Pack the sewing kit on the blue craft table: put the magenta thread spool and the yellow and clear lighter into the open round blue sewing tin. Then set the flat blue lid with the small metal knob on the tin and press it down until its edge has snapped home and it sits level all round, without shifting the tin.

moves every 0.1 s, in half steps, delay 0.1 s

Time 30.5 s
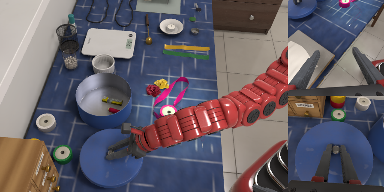C552 R481717366430571509513500599020e575673378 L574705327453566559579502561080e654671297

R490404576502508500500
R482434605502512500500
R481466628502514500500
R479482636500514500500
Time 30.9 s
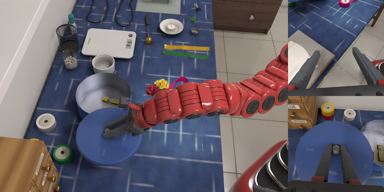C552 R479702378431571513518500598020e573667381 L574705327453566559579502561080e654671297

R479494640500514500500
R481500638500514500500
R482504630500512502500
R484508619500510502500
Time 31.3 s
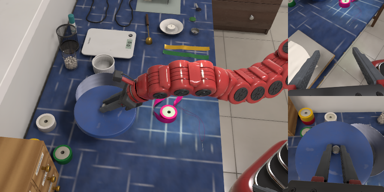C552 R474702401432571518526500597020e569667392 L574705327453566559579502561080e654671297

R488512603
R490514590500504500500
R492516572
R494514557
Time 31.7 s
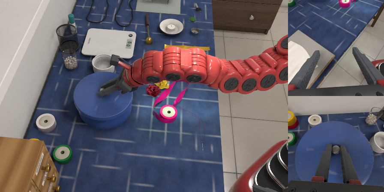C552 R471704418432571521529500596020e567668404 L574705327453566559579502561080e654671297

R499508535
hold
hold
hold
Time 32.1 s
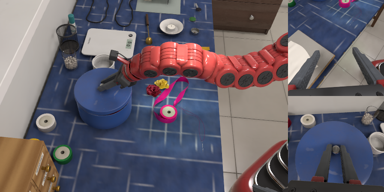C552 R471706423433571521530500596020e566669409 L574705327453566559579502561080e654671297

hold
R502502500
R502508500
R502514500
R504516499
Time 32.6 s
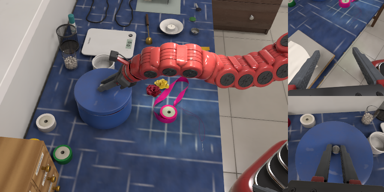C552 R471708423433571521530500596020e566669409 L574705327453566559579502561080e654671297

R504518499
R504518499
hold
hold
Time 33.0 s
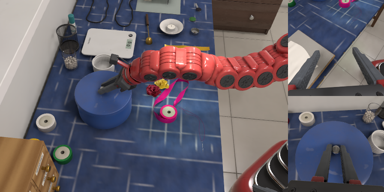C552 R471711423432571521530500595020e566671409 L574705327453566559579502561080e654671297

hold
hold
R504502499
R502506500
R502510500
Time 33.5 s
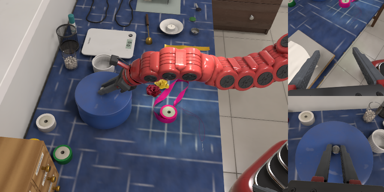C552 R471712423433571521530500596020e566671409 L574705327453566559579502561080e654671297

R502510500
R504514499
R504518499
hold
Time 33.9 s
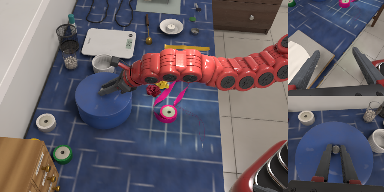C552 R471713423432570521530500595020e567672409 L574705327453566559579502561080e654671297

hold
R502512500
R502506500
R502504500
R502502500500500498516
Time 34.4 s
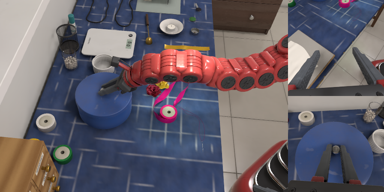C552 R471713423431570521530500595020e567673409 L574705327453566559579502561080e653671297

R502500500500500498500
hold
hold
hold
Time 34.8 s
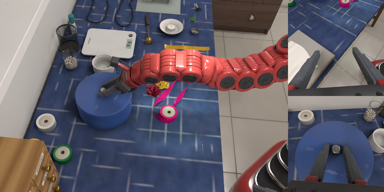C552 R471713423432571521530500595036e567672409 L574705327453566559579502561080e653671297

hold
R508476499
R516452496500500500540e507478491
R531420490500500500540
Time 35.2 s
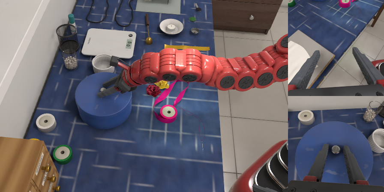C552 R471712423432571521530500596036e567672409 L574705327453566559579502561080e654671297

R545398488500500500540
R556388482500500502531
R564396479
R558418482
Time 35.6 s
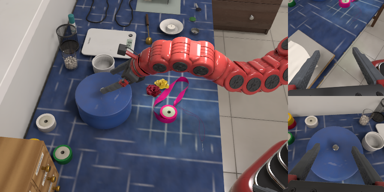C552 R478697421432570520529500596080e570668404 L574705327453566559579502561080e654672296

R544440486
R527462492
Re495494497
hold
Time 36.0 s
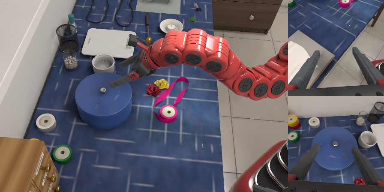C552 R485687419432570521529500596080e573665398 L574705327453566559580502561080e653672297

hold
hold
hold
hold
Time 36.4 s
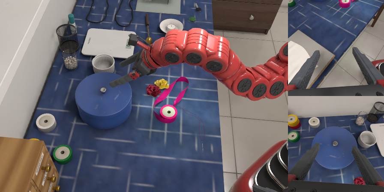C552 R485687419432570521530500596080e573665398 L574705327453566559579502561080e653672297

hold
hold
hold
hold
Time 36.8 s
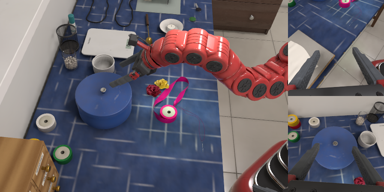C552 R485687419432571521530500596080e573665398 L574705327453566559579502561080e653672297

hold
hold
hold
hold
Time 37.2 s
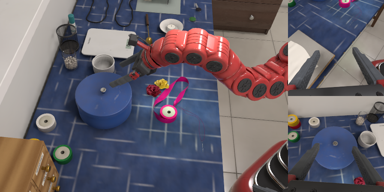C552 R485687419432571521530500596080e573665398 L574705327453566559579502561080e653672297

done
